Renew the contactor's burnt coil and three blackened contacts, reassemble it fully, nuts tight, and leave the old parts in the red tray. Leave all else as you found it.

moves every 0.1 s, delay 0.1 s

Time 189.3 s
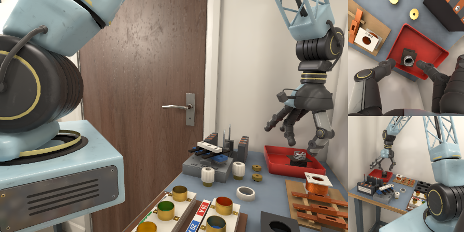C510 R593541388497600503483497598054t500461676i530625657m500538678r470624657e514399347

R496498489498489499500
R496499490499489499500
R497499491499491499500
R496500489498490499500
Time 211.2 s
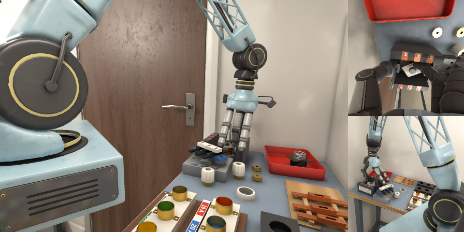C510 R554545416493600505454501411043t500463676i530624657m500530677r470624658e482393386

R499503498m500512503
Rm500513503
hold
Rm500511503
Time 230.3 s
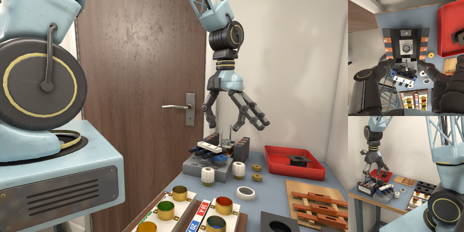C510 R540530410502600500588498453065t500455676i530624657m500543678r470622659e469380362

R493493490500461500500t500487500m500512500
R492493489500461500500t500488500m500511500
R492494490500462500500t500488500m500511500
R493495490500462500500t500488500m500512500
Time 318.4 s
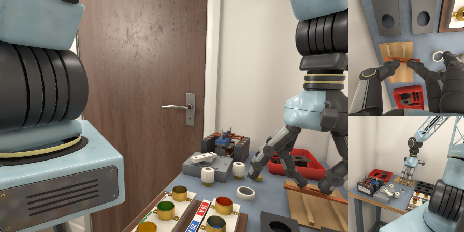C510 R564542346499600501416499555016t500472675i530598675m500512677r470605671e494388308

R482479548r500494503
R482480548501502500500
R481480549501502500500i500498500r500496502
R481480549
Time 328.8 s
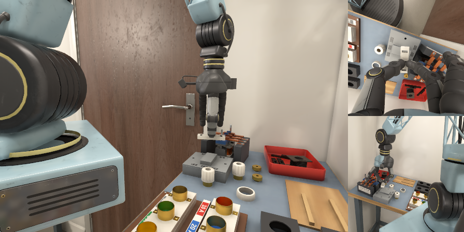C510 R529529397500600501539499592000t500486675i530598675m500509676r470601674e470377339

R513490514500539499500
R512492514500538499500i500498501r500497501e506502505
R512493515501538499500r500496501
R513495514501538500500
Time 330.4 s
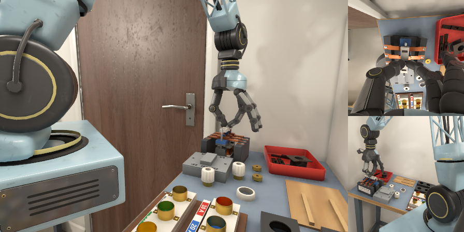C510 R545531416501600499584498446000t500486675i530595676m500509676r470594676e484383355

hold
hold
hold
hold
hold
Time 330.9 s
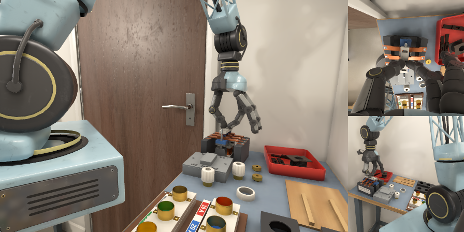C510 R545531416501600499584498446000t500486675i530595676m500509676r470594676e484383355

hold
R500501498500501502500
R501501498501501504500
R501503498
R500505498501500502500
R499505499
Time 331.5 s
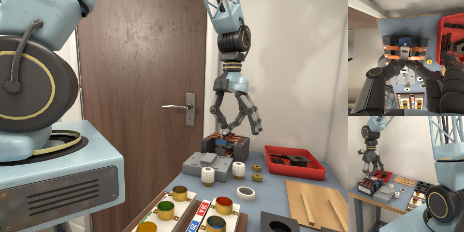C510 R545532415498600500584502445000t500486675i530595676m500509676r470594676e487384355

R500505500500500501500
R500503500
hold
hold
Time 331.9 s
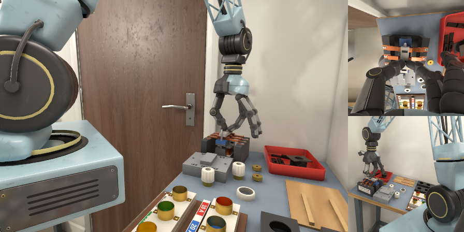C510 R545534415496600501584503445000t500486675i530595676m500509676r470594676e488385355

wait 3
R500503500
R500506500
R500508500e507503500
R500511500
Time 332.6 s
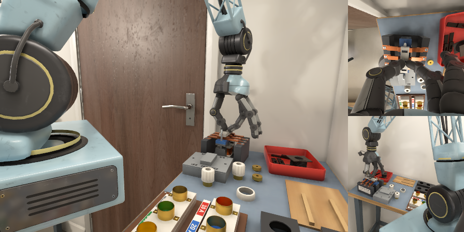C510 R545534415496600501584503445000t500486675i530595676m500509676r470594676e489385355

R500513500
R500514500
hold
hold
R500510499
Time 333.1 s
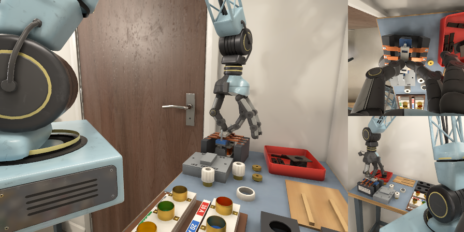C510 R545534415496600501584504445000t500486674i530595676m500509676r470594676e489385354

R500506499
R500502500
R499498500
R499495500
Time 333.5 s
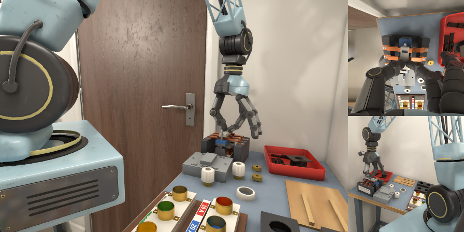C510 R545534415496600501584504445000t500486675i530595676m500509676r470594676e488385354

R500493499
hold
hold
R500499500
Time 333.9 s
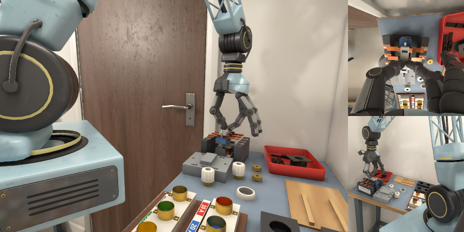C510 R545532415496600500584503445000t500486675i530595676m500509676r470594676e487384354

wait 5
R500501500
R500502500
R500503500
R500503500
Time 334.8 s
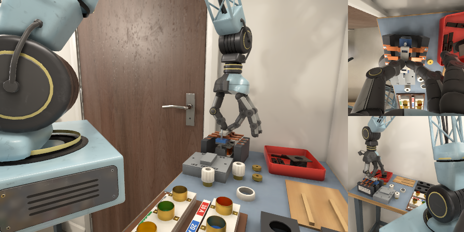C510 R545533415496600500584503445000t500486675i530595676m500509676r470594676e488385354

hold
hold
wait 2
Rt500514493i500502499m500480489r500503499
Rt500505497i500514493m500492495r500512494
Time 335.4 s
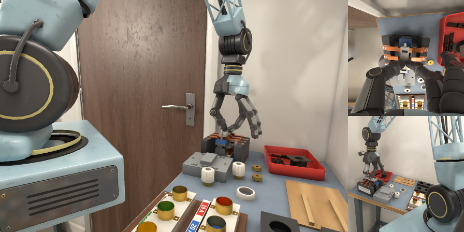C510 R545534415496600500584503445000t500486675i530595676m500509676r470595676e488385354

Rt500495500i500520488m500506500r500522488
Rt500492501i500520488m500511502r500521487
Rt500490502i500515489m500512503r500516489
Rt500493501i500512491m500508502r500511491
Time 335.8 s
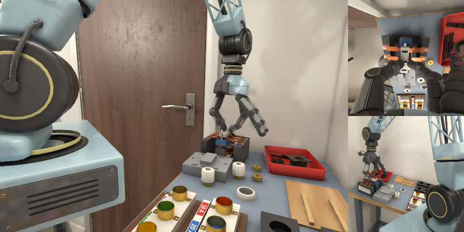C510 R545534415496600500584503445017t500479676i530619662m500519678r470619661e488385354

Rt500497501m500502501
hold
hold
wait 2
R500495499
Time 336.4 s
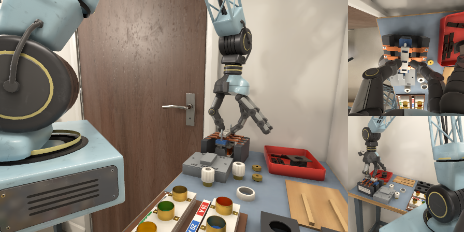C510 R545534415496600500584503445020t500477676i530624657m500520679r470624657e488385354

R499489499500497500500m500501500
R497484497500487500500t500496500m500505500
R495483494500476500500t500493500m500508500
R493487492500468499500t500491500m500508500
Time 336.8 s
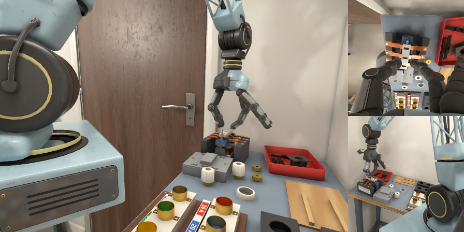C510 R544527413497600500594503467029t500473676i530624657m500525679r470624657e484383351

R492493490500464499500
R492497491500462500500
R492498491500462500500
R492498490500462500500m500501499e496497488
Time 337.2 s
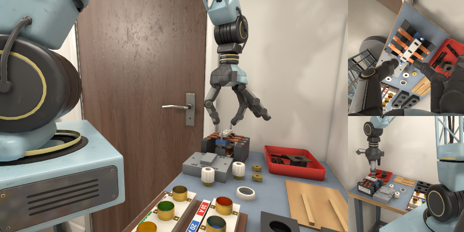C510 R541526409498600499599502516038t500468676i530624657m500529679r470624657e481381347

R492498490500463500500e496497488
R492499490500463500500e495497489
R491500491500462500500e494497490
R491500491500462500500e493497490
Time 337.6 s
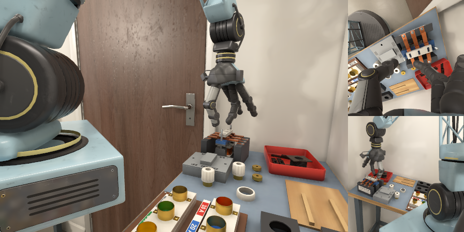C510 R537525405500600499570501572038t500468676i530624657m500530678r470624657e479379342

R492500490500462500500e493497490
R493500490500463500500
R492501490500463500500
R492502491501466500500
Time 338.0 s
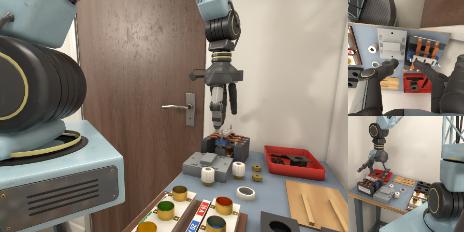C510 R533526401501600500521500598039t500468676i530624657m500530678r470624657e475378338

R493504492501468501500
R494509492500468501500
R493515491500466500500
R492519491500464500500
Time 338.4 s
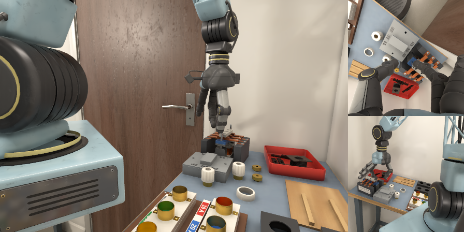C510 R530530397501600501472499596039t500468676i530624657m500530678r470624657e476378335

R492520490500463501500e520507488
R493521491500462501500e523508486
R493521491501463501500
R492518492501467501500
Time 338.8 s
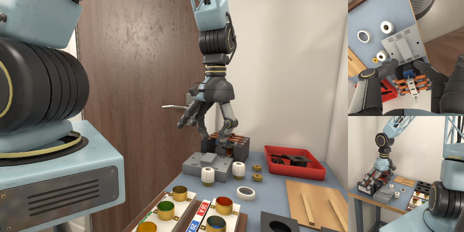C510 R527539393499600502425498567039t500468676i530624657m500530678r470624657e485381330

R494515493500472500500
R496511495500481500500
R498507498500489500500
R499503499500495500500
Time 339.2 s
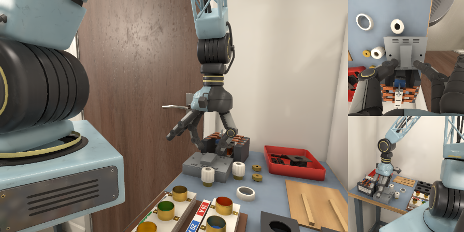C510 R525543392498600501411498546039t500468676i530624657m500530678r470624657e491384327

hold
hold
hold
hold
hold
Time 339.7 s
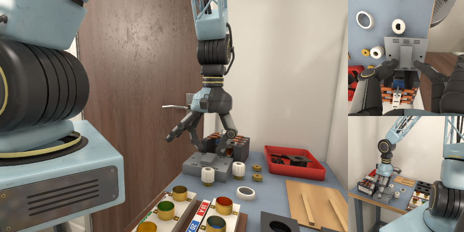C510 R525543392498600501411498545039t500468676i530624657m500530678r470624657e491384327

hold
R500503500
R500507500
R500511501
R501513501500499500500
R500511501
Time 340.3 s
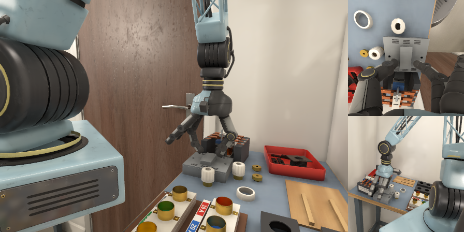C510 R525547392498600501411498545039t500468676i530624657m500530678r470624657e495386329

R500507500
hold
hold
hold
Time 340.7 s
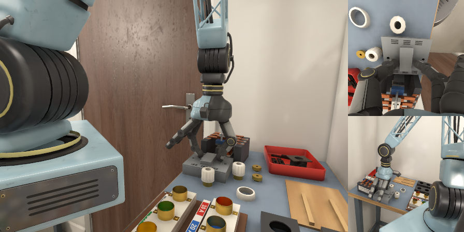C510 R525549392499600501410498545038t500468676i530624657m500530678r470624657e496386329

Rt500502500m500499500
Rt500505500m500496500
hold
Rt500505500m500496500
Rt500505500m500496500
